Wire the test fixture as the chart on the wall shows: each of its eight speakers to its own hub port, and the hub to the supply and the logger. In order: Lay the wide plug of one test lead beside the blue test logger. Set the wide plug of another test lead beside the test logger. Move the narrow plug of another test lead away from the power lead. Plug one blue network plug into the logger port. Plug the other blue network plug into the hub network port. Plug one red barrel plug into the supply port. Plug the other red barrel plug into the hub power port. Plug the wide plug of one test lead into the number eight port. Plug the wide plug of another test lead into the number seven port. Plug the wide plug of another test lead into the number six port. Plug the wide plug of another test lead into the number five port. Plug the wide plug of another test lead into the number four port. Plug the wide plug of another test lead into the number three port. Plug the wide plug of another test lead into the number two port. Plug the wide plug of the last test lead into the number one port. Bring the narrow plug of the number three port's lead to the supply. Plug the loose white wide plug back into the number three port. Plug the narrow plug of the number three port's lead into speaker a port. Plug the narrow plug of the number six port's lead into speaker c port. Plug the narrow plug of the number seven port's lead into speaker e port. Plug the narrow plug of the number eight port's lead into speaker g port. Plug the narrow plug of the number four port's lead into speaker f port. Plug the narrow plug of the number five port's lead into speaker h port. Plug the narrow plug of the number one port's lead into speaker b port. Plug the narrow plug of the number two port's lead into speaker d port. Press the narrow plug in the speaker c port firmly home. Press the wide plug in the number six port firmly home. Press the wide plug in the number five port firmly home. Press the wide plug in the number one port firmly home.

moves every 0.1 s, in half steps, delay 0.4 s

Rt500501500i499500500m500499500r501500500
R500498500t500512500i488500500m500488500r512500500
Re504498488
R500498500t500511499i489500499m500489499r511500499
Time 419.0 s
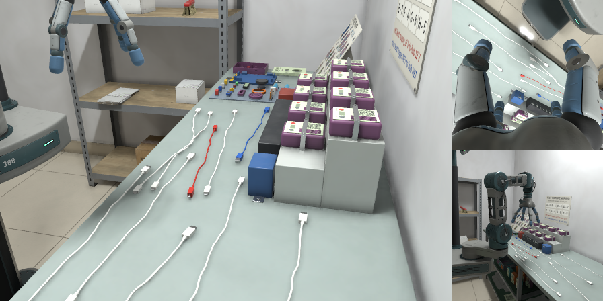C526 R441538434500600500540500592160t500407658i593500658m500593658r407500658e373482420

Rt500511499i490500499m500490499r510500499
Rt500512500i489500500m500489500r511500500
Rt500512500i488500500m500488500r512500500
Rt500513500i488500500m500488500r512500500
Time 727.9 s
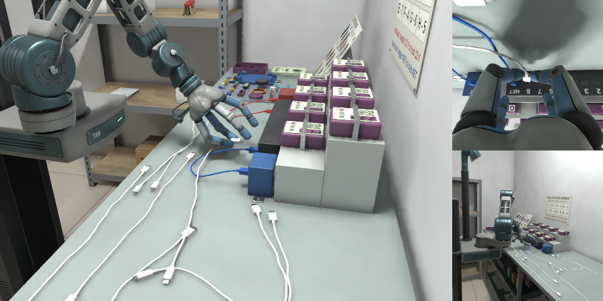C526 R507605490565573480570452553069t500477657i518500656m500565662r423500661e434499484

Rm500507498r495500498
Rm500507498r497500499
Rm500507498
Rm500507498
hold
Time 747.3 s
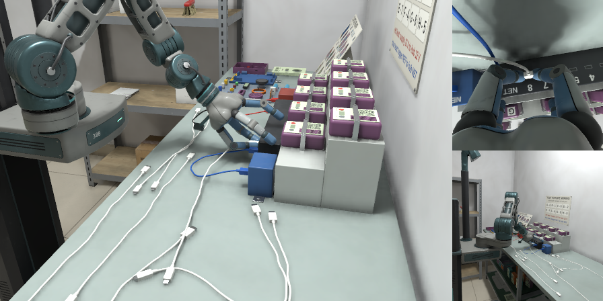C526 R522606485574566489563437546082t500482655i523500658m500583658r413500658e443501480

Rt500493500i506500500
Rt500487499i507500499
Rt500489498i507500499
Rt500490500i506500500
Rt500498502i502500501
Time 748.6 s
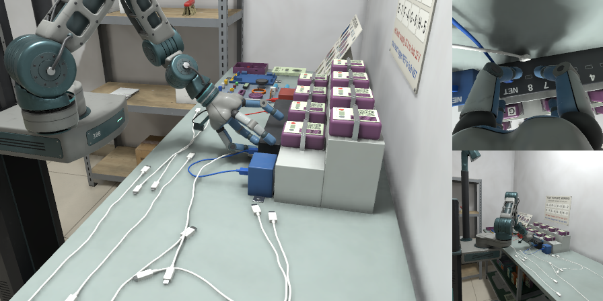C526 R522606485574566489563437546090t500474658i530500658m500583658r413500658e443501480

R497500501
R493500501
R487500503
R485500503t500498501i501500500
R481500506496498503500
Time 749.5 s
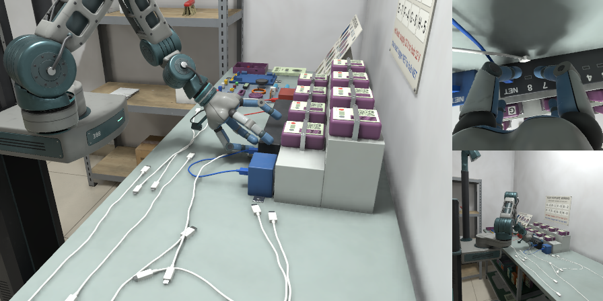C526 R520606485574566489563437546093t500471657i530500657m500583658r413500658e442501481

R493500505490496506500
R496500503
R497500501499500502500
hold
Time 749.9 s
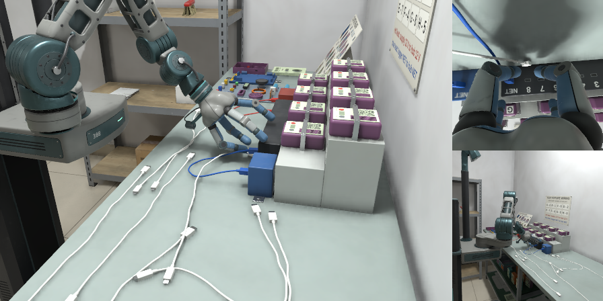C526 R515606487570570484565447554095t500469658i531500657m500583658r413500658e440499484

hold
R500496500t500504500i496500500m500495500r506500500
R497488501m500489500r512500500
R491478500m500489500r511500500
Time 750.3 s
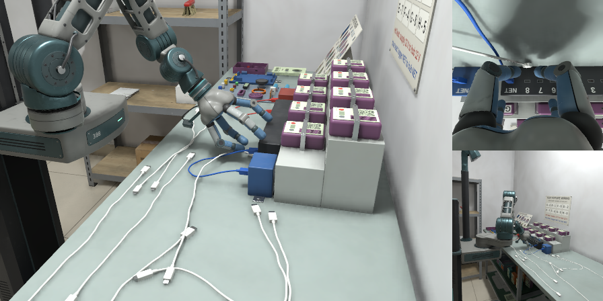C526 R514606488569571483566450557095t500469658i531500657m500583658r413500658e440499484

R485470499i498500500m500490500r511500500
R477466497m500489500r511500500
R468464497m500489500r511500500
R460468491499496502500m500489500r511500500
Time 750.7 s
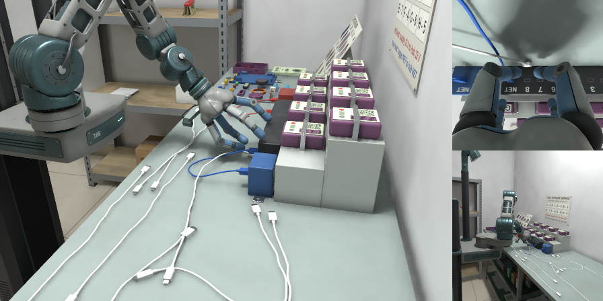C526 R514605488569571483566450556087t500472658i528500657m500578658r419500658e440498484

R459474488499492506500m500489500r511500500
R463484484501484512500m500489500r511500500
R469492482503478515500m500488500r511500500
R472498479502474519500m500488500r512500500
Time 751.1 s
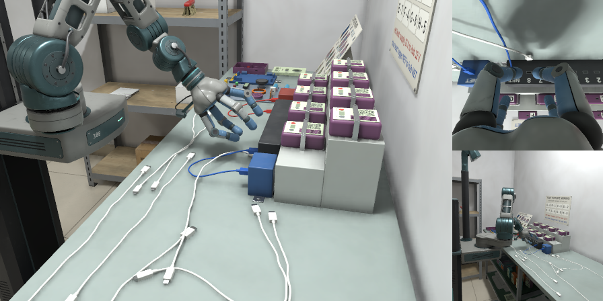C526 R508597487569571484565450557071t500473658i526500657m500563658r434500658e431492478

R474500480501470521500m500487500r512500500e465486442
R476502481501470521500m500487500r513500500e463492450
R477500479501470521500m500486499r513500499
R479500480499468520500m500486499r513500499
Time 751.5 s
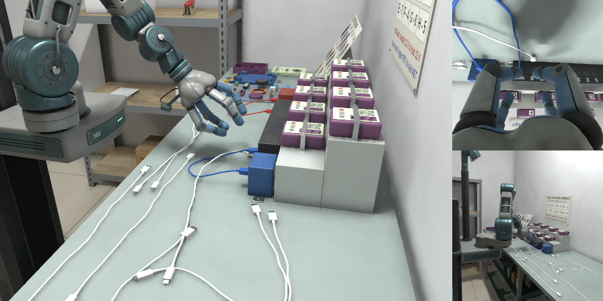C526 R500594484564577493561455565057t500473658i526500657m500550658r447500658e424486466

R478502482498468521500m500494500r513500500
R478502482497472519500m500495500r505500500
R479500485496474516500r505500500
R486500488497480514500r503500500
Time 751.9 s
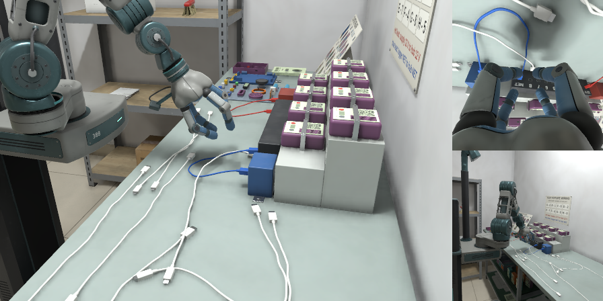C526 R495595480552585505552464578041t500473658i526500657m500534658r462500658e418484457

R491500491497488510500
R496502495498494504500
hold
hold
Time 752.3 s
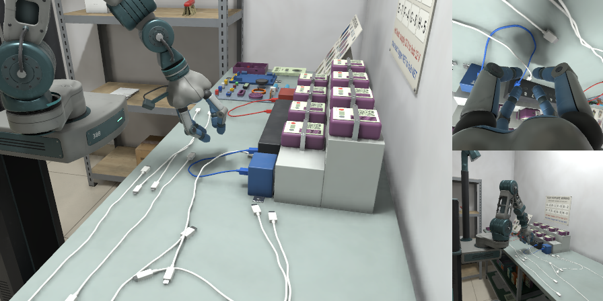C526 R490595477539591513538472588035t500473658i526500657m500527658r471500657e417484453

hold
R501502498499496502500
R502506496499490502500
R504510493499484502500
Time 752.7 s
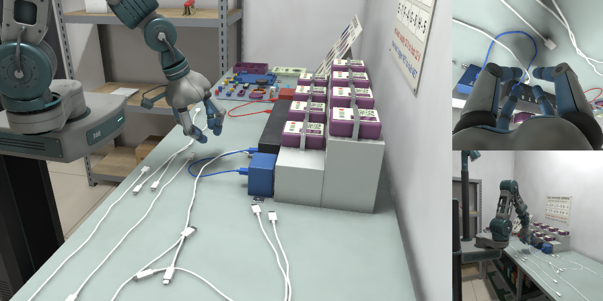C526 R489595476536592513536473590034t500473658i526500657m500527657r473500658e417484453

R504512488500478500500
R506514485500472500500
R506518485499468502500
R506518485499468502500
R506518485499468502500
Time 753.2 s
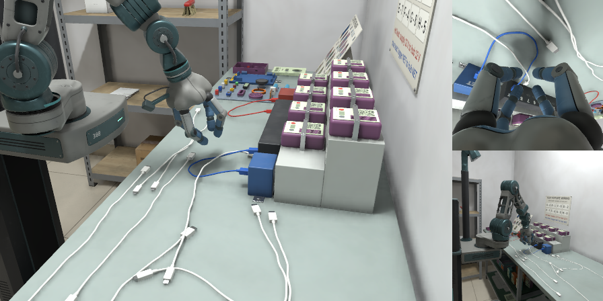C526 R489597476534593515530474592034t500473658i526500657m500527657r473500658e418484453

R504516484499470502500
R505514487499474502500
R505510491499482502500
R502508496499488502500
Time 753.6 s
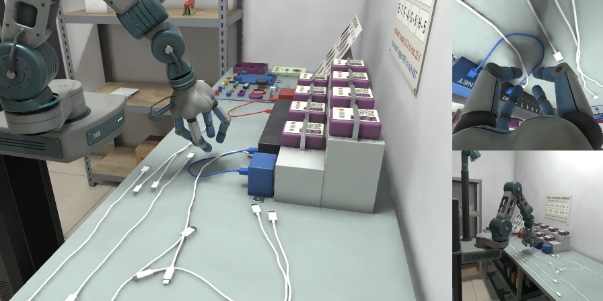C526 R490600473529593522509475596034t500473658i526500657m500527657r473500658e423486450

R501504498500494500500
hold
hold
hold
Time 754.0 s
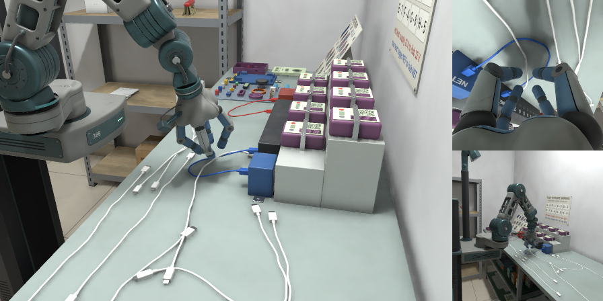C526 R491603470523594526491476597034t500473658i526500657m500527657r473500658e429488448

R500502500
R500506500
R500514500
R500520500
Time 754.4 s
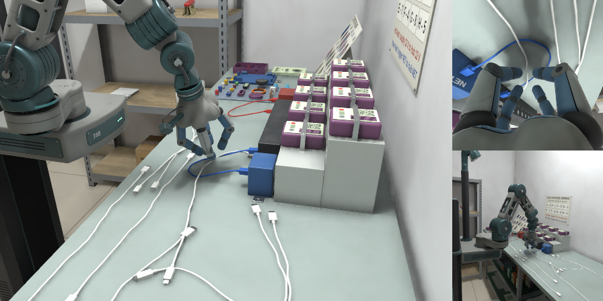C526 R491604470522594527488476596034t500473658i526500657m500527657r473500658e429489448

R498522499
R500522500
R500522500
R500520500
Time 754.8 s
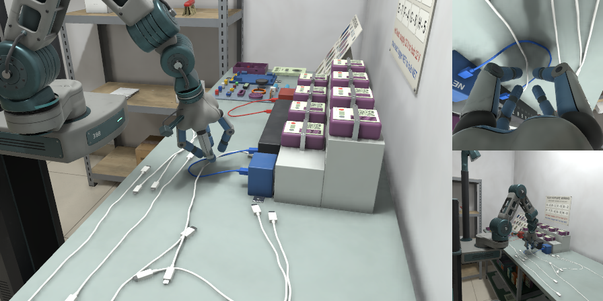C526 R491606470522594527488476596034t500473658i526500657m500527657r473500658e430489448

R500516500
R500510500
hold
hold
